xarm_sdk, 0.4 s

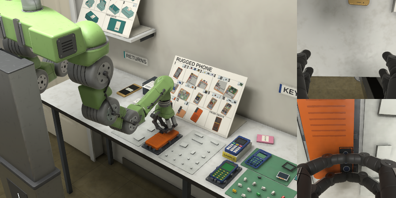R 536 -122 22, 2 0 -100, 0 100 0, 0, tips 19 -6 128, 18 5 128, -18 6 129, -18 -6 129. L 529 357 165, 0 0 -100, 0 -100 0, 126, tips 18 74 147, 18 -74 147, -18 -74 147, -18 74 147. Base. Camera -617 -1088 1077, 63 59 -50, 66 -75 -3
right.set_servo_cartesian([536.1, -122.0, 22.1, 179.8, 1.0, -179.9])
right.set_gripper_position(0)
right.move_thumb(18.6, -6.3, 128.4)
right.move_index(18.4, 5.4, 128.5)
right.move_middle(-18.4, 5.8, 129.0)
right.move_ring(-18.4, -6.1, 128.9)
left.set_servo_cartesian([528.6, 357.2, 165.0, 180.0, -0.1, 0.0])
left.set_gripper_position(850)
left.move_thumb(18.4, 74.0, 146.6)
left.move_index(18.4, -74.1, 146.5)
left.move_middle(-18.4, -74.1, 146.5)
left.move_ring(-18.4, 74.1, 146.5)
base.move(0.0, 0.0, 0.0)

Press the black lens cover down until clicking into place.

right.set_servo_cartesian([534.2, -122.9, 14.1, 179.9, 0.3, -179.7])
right.move_thumb(18.6, -7.5, 129.3)
right.move_index(18.4, 5.2, 128.8)
right.move_middle(-18.4, 5.1, 128.5)
right.move_ring(-18.4, -5.4, 128.4)
left.set_servo_cartesian([530.8, 357.0, 164.0, 180.0, 0.1, 0.0])
base.move(-0.1, 0.0, 0.0)
